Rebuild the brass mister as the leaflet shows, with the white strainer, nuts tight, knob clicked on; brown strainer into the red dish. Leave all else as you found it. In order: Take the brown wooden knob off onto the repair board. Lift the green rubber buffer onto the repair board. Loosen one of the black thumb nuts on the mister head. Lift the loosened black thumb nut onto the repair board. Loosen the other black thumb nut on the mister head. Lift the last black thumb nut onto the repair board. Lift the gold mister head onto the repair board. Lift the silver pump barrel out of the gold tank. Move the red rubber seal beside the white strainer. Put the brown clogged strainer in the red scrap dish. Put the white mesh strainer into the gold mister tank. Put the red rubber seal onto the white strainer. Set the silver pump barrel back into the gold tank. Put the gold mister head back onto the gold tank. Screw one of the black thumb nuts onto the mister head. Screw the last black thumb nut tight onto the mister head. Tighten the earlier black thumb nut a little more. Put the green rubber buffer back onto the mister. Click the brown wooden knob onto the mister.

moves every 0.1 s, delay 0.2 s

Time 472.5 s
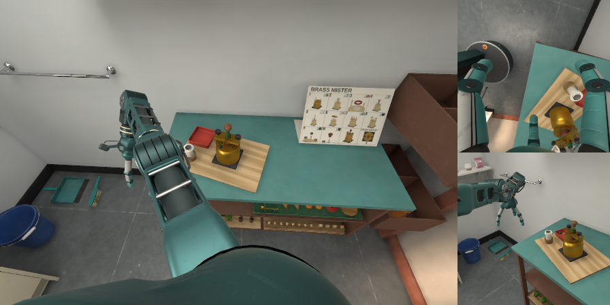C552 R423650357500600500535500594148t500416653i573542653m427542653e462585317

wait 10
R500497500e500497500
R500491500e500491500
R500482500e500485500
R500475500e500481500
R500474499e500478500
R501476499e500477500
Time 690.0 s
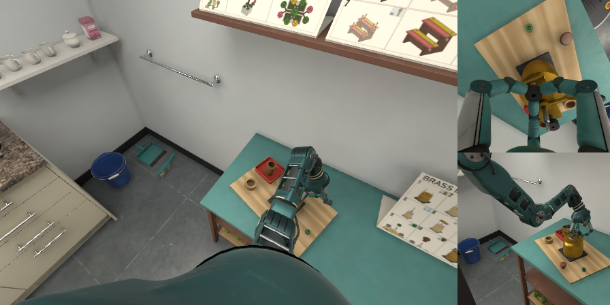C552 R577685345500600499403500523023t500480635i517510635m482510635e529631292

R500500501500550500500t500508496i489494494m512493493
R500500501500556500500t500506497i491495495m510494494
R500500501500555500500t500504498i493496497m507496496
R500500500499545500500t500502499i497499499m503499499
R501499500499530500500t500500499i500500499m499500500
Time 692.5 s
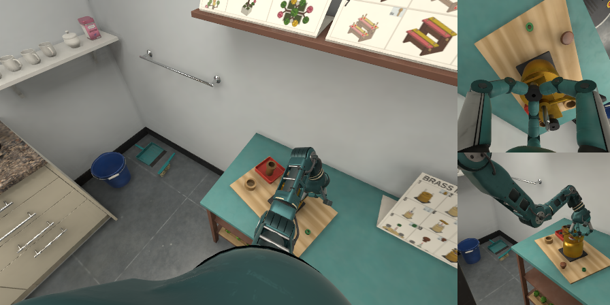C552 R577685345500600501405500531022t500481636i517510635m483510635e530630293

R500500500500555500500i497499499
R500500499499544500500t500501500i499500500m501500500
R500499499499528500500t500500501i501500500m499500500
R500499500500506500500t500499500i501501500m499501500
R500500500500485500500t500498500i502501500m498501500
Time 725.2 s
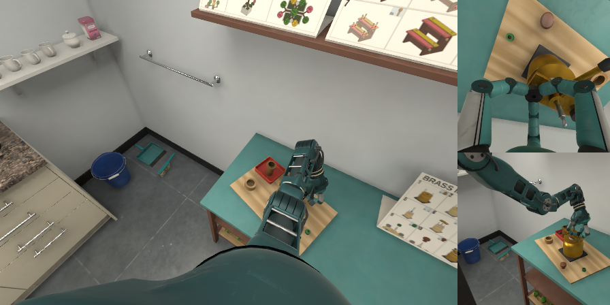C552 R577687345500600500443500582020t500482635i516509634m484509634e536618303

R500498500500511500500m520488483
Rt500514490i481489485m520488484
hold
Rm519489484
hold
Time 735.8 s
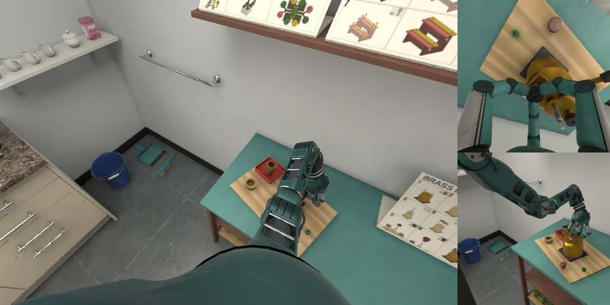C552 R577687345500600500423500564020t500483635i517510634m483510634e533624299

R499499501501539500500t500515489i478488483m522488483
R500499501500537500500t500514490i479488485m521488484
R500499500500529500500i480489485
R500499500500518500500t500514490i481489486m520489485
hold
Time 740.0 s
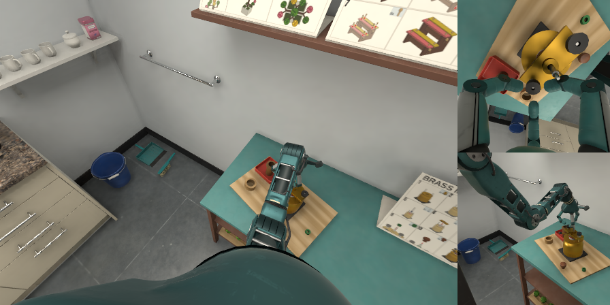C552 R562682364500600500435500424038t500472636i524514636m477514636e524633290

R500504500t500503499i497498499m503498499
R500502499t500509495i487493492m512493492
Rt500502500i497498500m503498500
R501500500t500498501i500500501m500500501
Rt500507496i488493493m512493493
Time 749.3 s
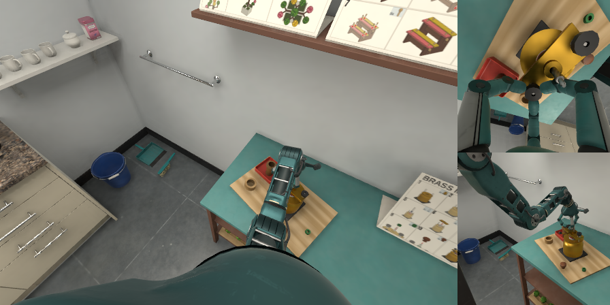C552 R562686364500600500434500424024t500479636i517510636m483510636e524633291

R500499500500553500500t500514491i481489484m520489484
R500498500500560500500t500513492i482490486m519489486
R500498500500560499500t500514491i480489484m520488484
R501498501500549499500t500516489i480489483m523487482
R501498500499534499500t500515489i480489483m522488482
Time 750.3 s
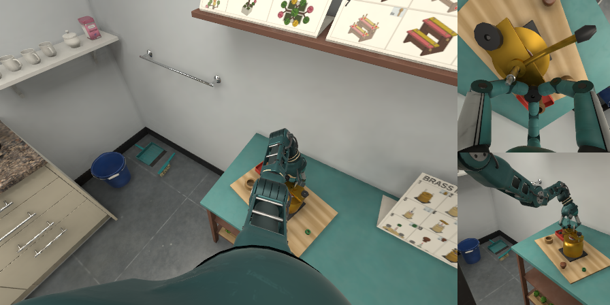C552 R562686364500600499407501537021t500481635i515508635m482510635e525617309

Rt500504498i495497497m506497497
Rt500499500i499500500m501500500
Rt500499500i501500500m499500500
R501500501501499501500t500498499i501500499
R501500501501490501500t500498499i501501499m499500499
R500500501500478500500t500498499m499501499
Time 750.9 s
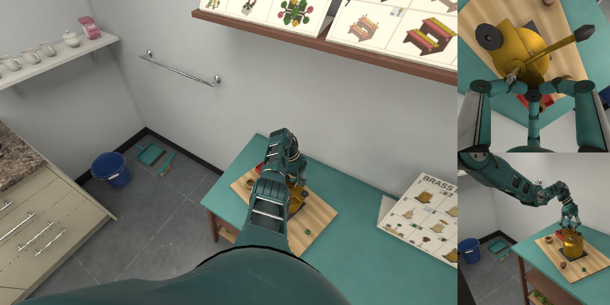C552 R562686364501600499408501538025t500479636i517510636m481511636e526616309

R500500500500461500500t500499500
R499501500500447501500i500500498
R500501499500440500500
R501500499501441500500t500502502i501501501m501499501
R501500499501453500500t500504502i502501502m503498501
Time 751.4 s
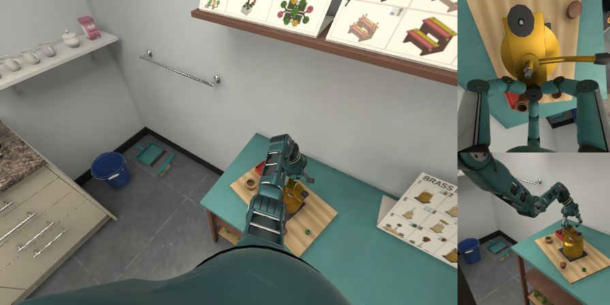C552 R562686364499600499401499487029t500477635i518511635m479512635e523626300

R501500500501468500500t500504501
R500500500501484500500t500499500m504498500
R499501500500496500500t500508494i489493493m511494492
R499501499500510500500t500516488i478487483m521488482
R500500499500522500500t500517488i479488482m521488481
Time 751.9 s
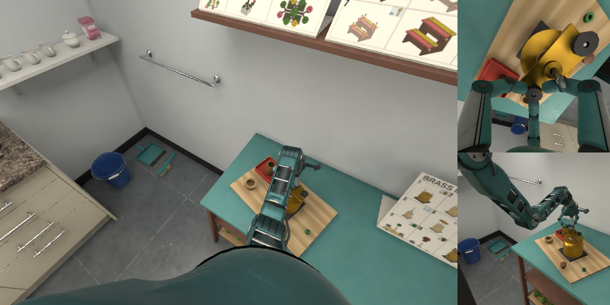C552 R562686364500600500434500425027t500480637i520512636m481511637e524633290

R500499499500539501500t500516489i480489484m521488483
R499499500500554501500t500517488i478488482m523487480
R499499500500561500500t500518487i477487480m525486478
R498499501500560499500
R499498501500549499500t500516488i478487481m524486479
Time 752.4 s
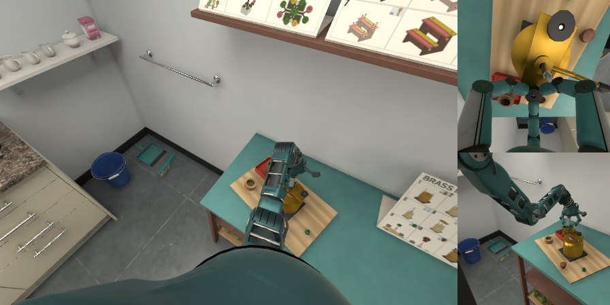C552 R562686364499600499406499465021t500483634i516509634m482510635e523629296

R499498501500535499500t500515489i478488482m524486481
R499498502500520499500i479489483m524486481
Rt500513491i482491485m525485481
Rt500514490i484492486m524486482
R502498502501502500500i484492487
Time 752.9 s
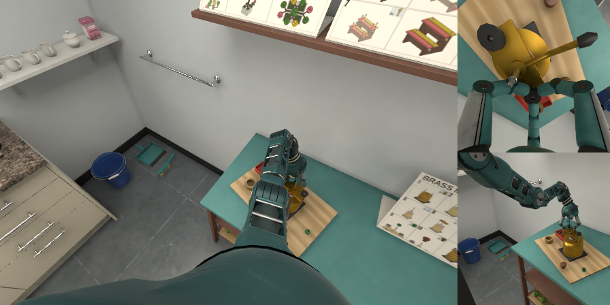C552 R562686364500600499406500535021t500483635i514508634m480512635e525617309

Ri484492487m522486483
R502499502t500514490i484493487
Ri485493487
Ri485493487m522486483
Rt500511493i488495491m517489488
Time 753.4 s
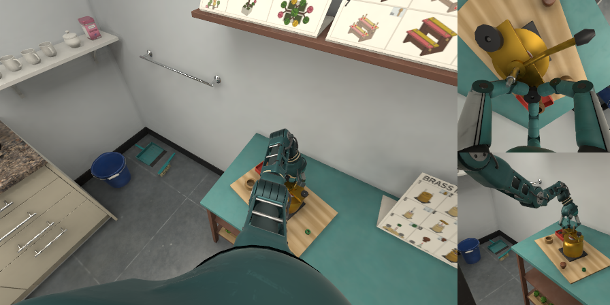C552 R562686363500600500407500537021t500482635i514508634m480511635e525617309

Rt500504498i496498497m507496497
Rt500499500i501500500m501500500
R502499502t500499500m499500500
R502499502500498500500t500499500i501501500m499501500
R501500502500482500500t500498499i501501499m499501499
R500500501500465501500t500504499i496498499m505497497
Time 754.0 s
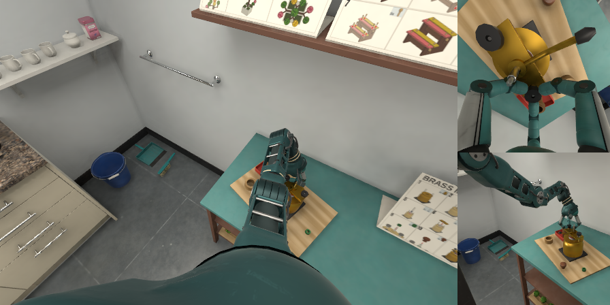C552 R562686364500600500407500538025t500480636i516509635m479512636e525617309

R500500500500456500500t500513493i484491490m517490489
R500500500500458500500t500521486i475486479m526485479
R500500500501473500500t500521484i475485476m525485478
R500500500501491500500
R500500500500506500500t500520484
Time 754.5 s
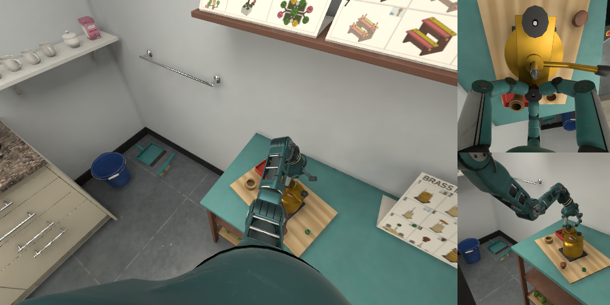C552 R562686364500600499402500478023t500481636i516509635m481511635e523627299

R499500500499517500500t500519485i476486478m525486479
R499500500500530500500t500517487i478488481m523487482
R499500501500539500500t500516488i479488482m522488483
R500500501500537500500
R500500501500528499500i480489483m520488484
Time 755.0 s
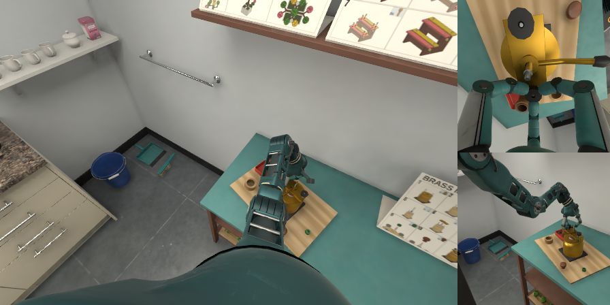C552 R562686364500600500400500506022t500482636i515509635m481511635e523625301

R501500501500517499500
Rt500515489i482490484m521488484
hold
hold
Rt500508495i490495493m511493493
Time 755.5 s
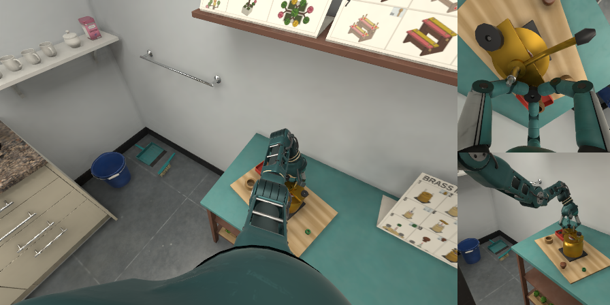C552 R562686364500600500407500537022t500482636i514508635m480511636e526617309

Rt500500499i499500500m501500500
Rt500499500i501500500m499500500
Rt500499500i501501500m499501500
R501499501t500498500i501501500m499501500
R500497501t500497500i501501500m498501500
R500490500t500494500i505503500m496502500
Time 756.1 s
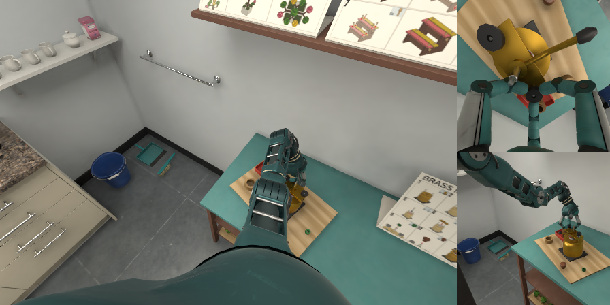C552 R562686364500600500407500538026t500480636i517510635m479512636e525617309

R500481499t500497500m499501500
R503469494i503502500m501499500
R507462488i500500501m503498500
R513469477
R518482467499499500500
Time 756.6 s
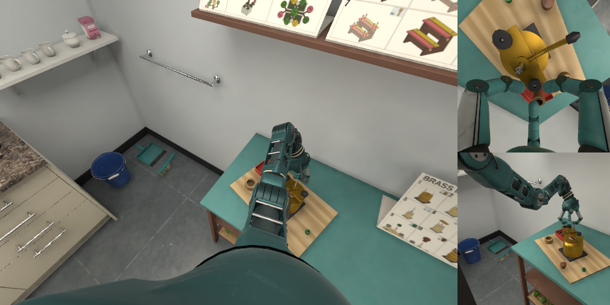C552 R563676362500600501408500538034t500476636i522512636m477513636e525619307

R524494457499498501500
R527501451
R529511449500499500500
R528520450
R523524457499499500500
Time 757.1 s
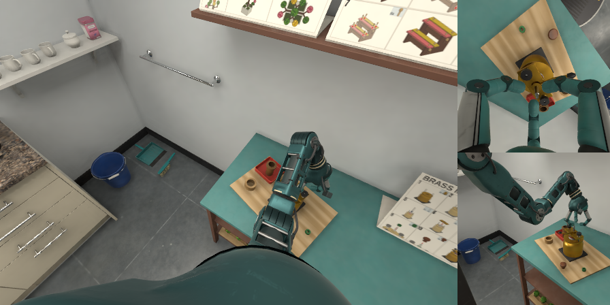C552 R574670342500600500407499537032t500476636i521512637m479512636e528629294

R519527465
R514537475500499499500
R509549483500499499500
R505556489
R504559492
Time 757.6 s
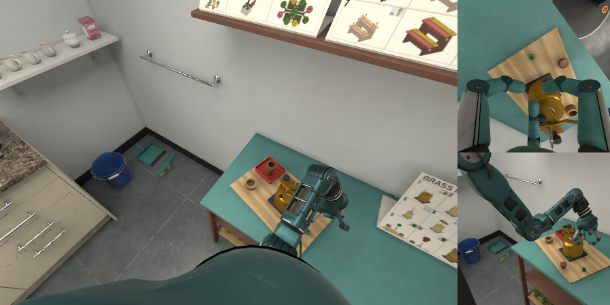C552 R585686324500600500406500535032t500476636i521512637m479512636e529638279

R504559494
R503554495
R502542496
R501528498
R501514500
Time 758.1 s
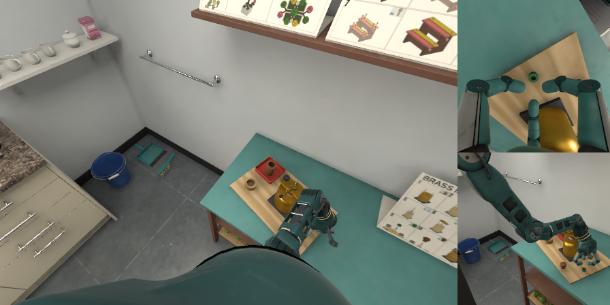C552 R587715320499600500406500535032t500476636i521512637m479512636e530638277

R500505500
R500501500
hold
R500500500
hold
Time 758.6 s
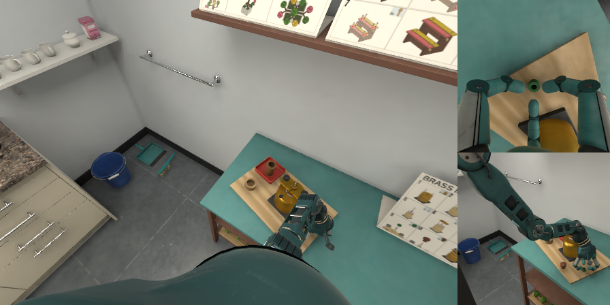C552 R587721319500600500406500535032t500476636i521512637m479512636e532637279

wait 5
R500504501
R500509501
R500511501
R500511500t500502501i498499500m502499501
R500507500t500504501i496497500m504498501
R500504500t500504500m504498500
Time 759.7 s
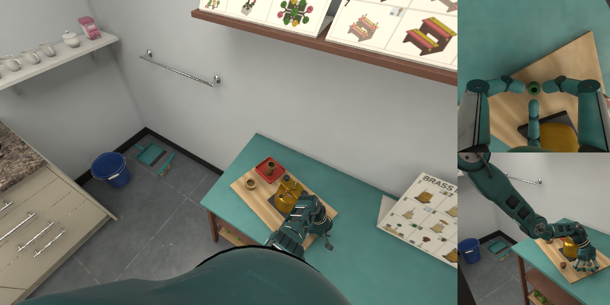C552 R587724320500600500406500535032t500476636i521512637m479512636e533635281

Rt500504500i497498500m504498500
Rt500501499i498499499m503498498
Rt500501500i499499500m501499500
Rt500500499i498499499m502499499
Rt500502499i496498498m504498498
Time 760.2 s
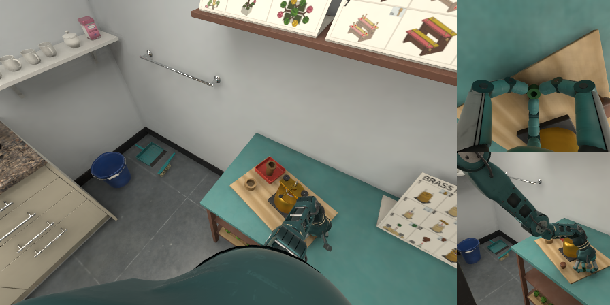C552 R587726320500600500406500535021t500481636i516509636m484509636e535634282

Rt500504498i494496496m506496496
R500499500t500504498i494496496
R499491500i495497497
R499480501t500502499i496498498m504498498
R498463503t500501499i497498498m503498498
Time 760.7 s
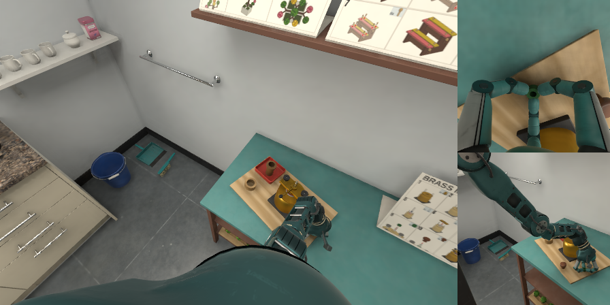C552 R587726320500600500406500535017t500482635i514508635m486508635e534634282

R497450506i498499499m502499499
R496442507t500500499i499500500m501499500
R496440508t500499500
R496440508
R495441511t500501500
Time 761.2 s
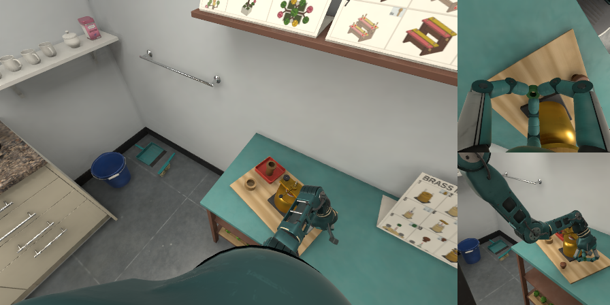C552 R586705322501600501406501535017t500482635i514508636m486508636e529639277

R492449519
R487459528m502499499
R482466538
R478471546m501499499
R476479549
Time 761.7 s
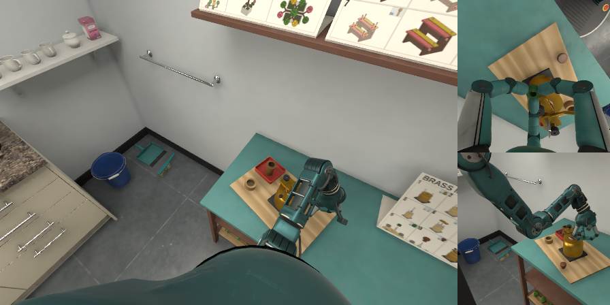C552 R582678330501600501406500535018t500481636i514508636m486508636e529636283

R477488547i499499499
R483500534
R490508520
R496509508
R499505502
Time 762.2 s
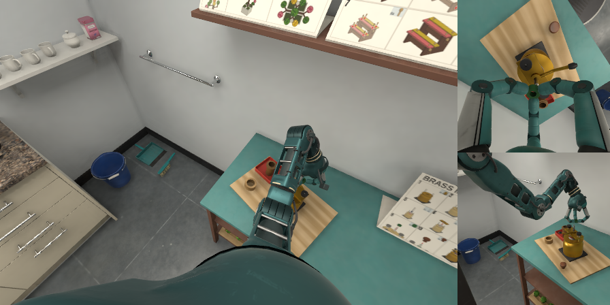C552 R571669352500600500406501535018t500482636i515508636m485508636e528625299

R500502500m502499499
R500502500
hold
hold
hold
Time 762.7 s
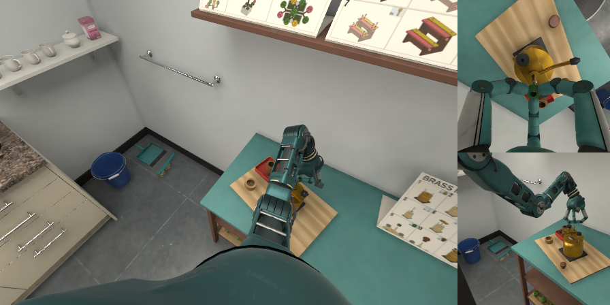C552 R570672355500600500406500535018t500482636i515508636m486508636e528624301

R499504500
R499509500
R499512500
R499511500
R500510500
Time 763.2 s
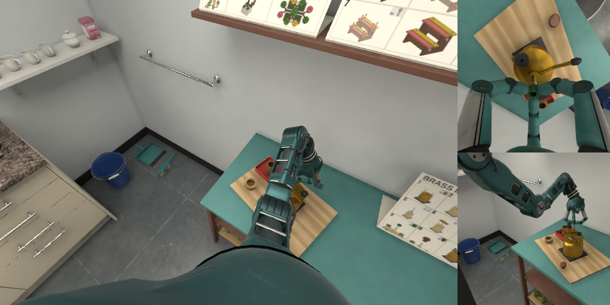C552 R570674355500600500406500535018t500481636i515508636m486508636e527624301

R500509500
R500506500
hold
hold
hold
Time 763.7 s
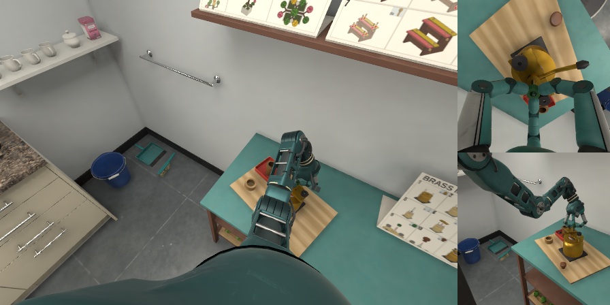C552 R569679355500600500406500535018t500481636i515508636m486508636e527625300

hold
R500505500
R500511500
R500514500
R500513500m501499499
R500510500i499500500
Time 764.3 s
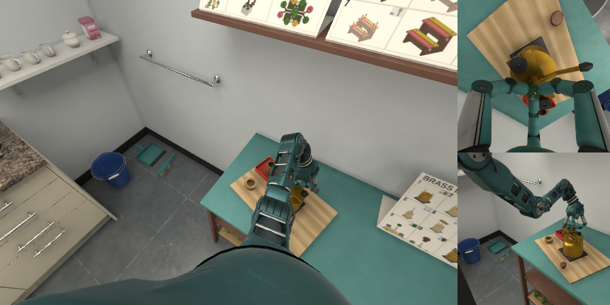C552 R569682355500600500406500535018t500481636i515509636m486508636e527625300

R500506500t500499500i501500500m499500500
Rt500498500i501501500m499501500
Rt500497500i502501500m498501500
Rt500497500i503501500m498501500
Rt500496500i504503500m495503500
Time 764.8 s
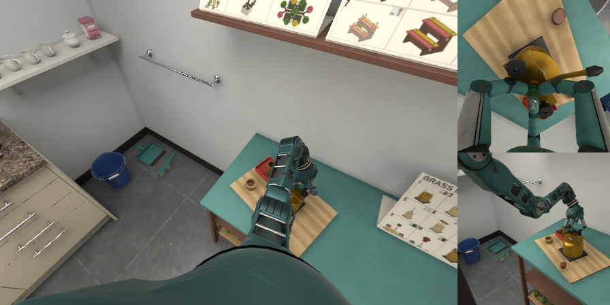C552 R569685355500600500406500535021t500480636i516509636m484509636e527625300

Ri504502500
hold
R500498500500499500500i502501500m498501500
R499489499t500494501i506504501m494504501
R497480497500498500500t500491502i508505502m492505502
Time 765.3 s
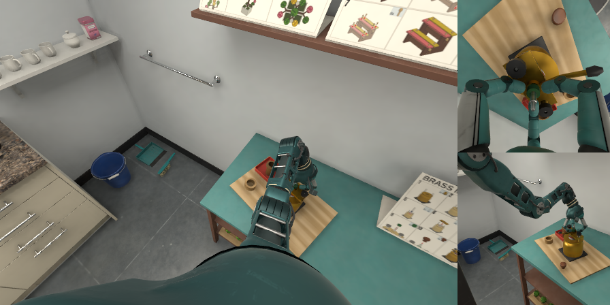C552 R569685355500600500406500535031t500476636i520512636m479512636e527625300

R489473490500494500500
R480473479500488500500
R474482464499480500500
R474492452499474500500
R481500447499473501500
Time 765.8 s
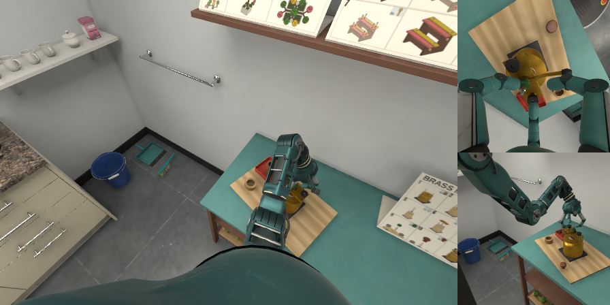C552 R564674349501600501402500522049t500467638i528516638m471516638e524630294

R491505449500475501500
R499519461500482501500
R502535476499489500500
R502551487499493500500
R502561491500495500500
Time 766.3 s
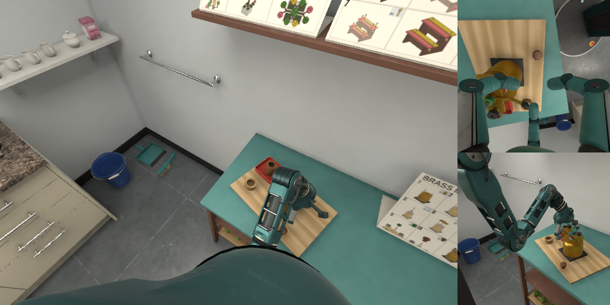C552 R558678326500600501402500482050t500467638i529516638m471517638e515645269

R502564491500497500500
R502562491500497500500
R502549493
R501534496501498499500
R501518499
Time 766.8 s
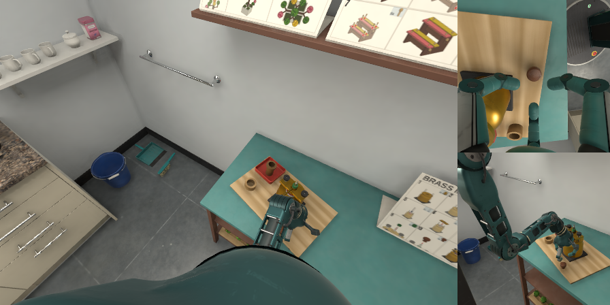C552 R559709320499600499403499474050t500467638i529516638m471517638e511647259

R500508499
R500502500
hold
hold
R500506500
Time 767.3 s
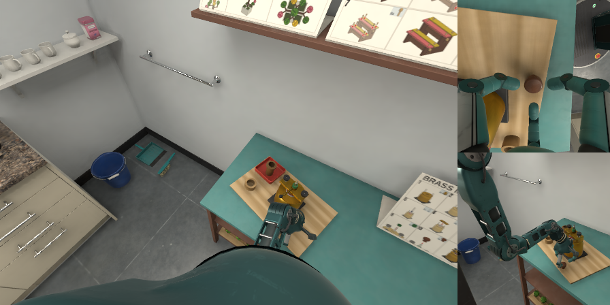C552 R559716320500600500404500473050t500467638i529516638m471517638e511647258

R500513500
R500517501
R500515501t500504499i498499499m502499499
R499510500t500509499i493496499m507496499
R500505500t500505499i496498499m505497499
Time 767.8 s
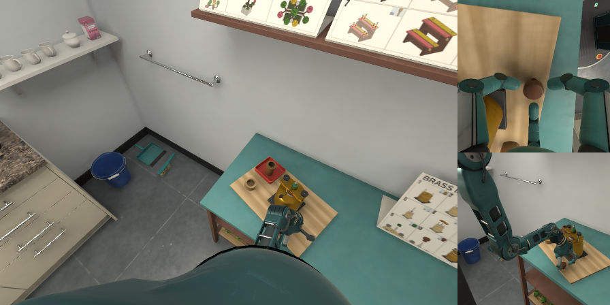C552 R559721320500600499404500473050t500467638i529516638m471517638e512647259

Rt500505497i492496495m508495495
Rt500504499i498499499m502499499
Rt500505501i496498501m504498501
Rt500502500i497498499m503498499
Rt500510494i484491489m516491489
